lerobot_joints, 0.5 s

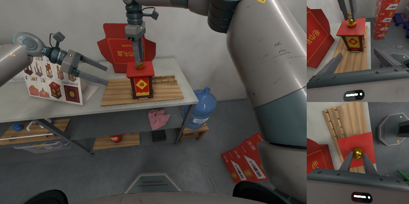R joints 118 -1 -111 58 -55 88 160, 681 57 1083, 0 0 -100, -96 28 0, 40. L joints 76 63 -59 107 -65 66 -33, 608 237 1043, 23 -73 -64, -96 -29 0, 128. Torso joints 626. Base. Camera 135 0 1350, 67 -2 -74, -3 -100 0
{"right_j1.pos": 118.3, "right_j2.pos": -1.2, "right_j3.pos": -111.1, "right_j4.pos": 57.9, "right_j5.pos": -55.0, "right_j6.pos": 88.4, "right_j7.pos": 159.8, "right_grip.pos": 31, "left_j1.pos": 75.6, "left_j2.pos": 63.4, "left_j3.pos": -59.1, "left_j4.pos": 106.7, "left_j5.pos": -65.2, "left_j6.pos": 65.7, "left_j7.pos": -33.1, "left_grip.pos": 100, "t1.pos": 626.3, "forward.pos": 0.0, "left.pos": 0.0, "turn_left.pos": 0.0}

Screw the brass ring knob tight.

{"right_j1.pos": 114.8, "right_j2.pos": -0.5, "right_j3.pos": -102.3, "right_j4.pos": 56.9, "right_j5.pos": -62.8, "right_j6.pos": 93.6, "right_j7.pos": 96.8, "right_grip.pos": 31, "left_j1.pos": 75.5, "left_j2.pos": 63.4, "left_j3.pos": -59.1, "left_j4.pos": 106.7, "left_j5.pos": -65.2, "left_j6.pos": 65.7, "left_j7.pos": -33.2, "left_grip.pos": 100, "t1.pos": 626.3, "forward.pos": 0.1, "left.pos": 0.0, "turn_left.pos": 0.0}
